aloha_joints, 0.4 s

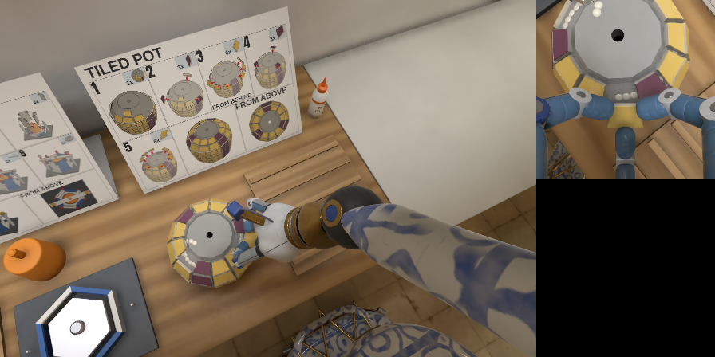R joints -23 11 -10 125 48 28 43, 478 187 142, 30 40 -86, 41 -87 -26, 22, tips 0 -20 133, 16 9 133, -17 9 133. Torso joints 483. Base. Camera 357 241 713, 34 -22 -91, -44 -90 5
[-0.398, 0.200, -0.167, 2.175, 0.835, 0.492, 0.745, 0.15, 0.000, -0.020, 0.133, 0.016, 0.009, 0.133, -0.017, 0.009, 0.133, 0.483, 0.000, 0.000, 0.000]

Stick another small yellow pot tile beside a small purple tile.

[-0.373, 0.193, -0.137, 2.185, 0.908, 0.485, 0.639, 0.05, 0.000, -0.014, 0.130, 0.009, 0.005, 0.128, -0.009, 0.005, 0.128, 0.483, 0.000, 0.000, 0.000]
